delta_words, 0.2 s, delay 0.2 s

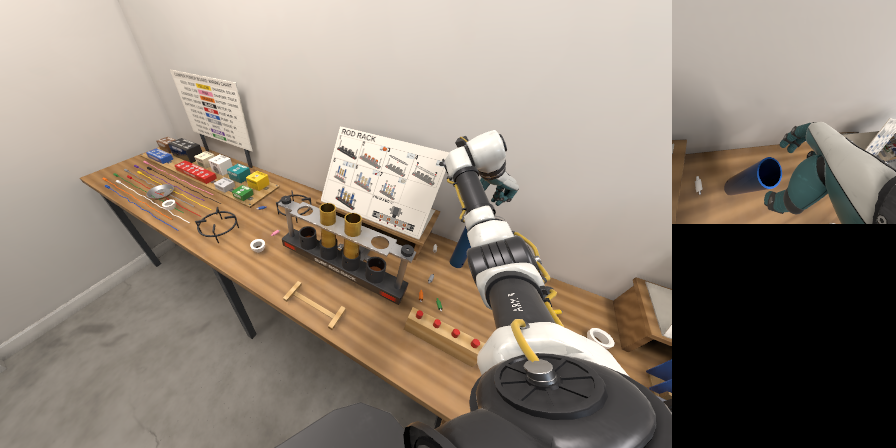R 456 474 620, 0 100 -1, 95 0 31, 67, tips 15 6 124, 24 88 126, 6 88 126, -10 41 66, -22 39 60. Base. Head -28 42. Camera 763, 0 67 74, 100 0 0

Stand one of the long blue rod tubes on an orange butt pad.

R left 1 down 54 tipaway 0 open 1t500500500i500500500m500500500r500500500l500500500
